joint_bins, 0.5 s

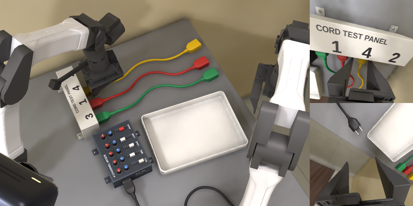R joints 1 26 73 81 89 -1, 400 -292 118, -1 2 -100, -3 100 2, 75. L joints 20 19 100 58 88 -25, 368 205 39, 4 -5 -100, 71 71 -1, 39. Camera -198 -225 1120, 46 19 -87, 33 -94 -3

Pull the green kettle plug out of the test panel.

128 128 128 128 128 128 255 168 105 129 142 131 164 134
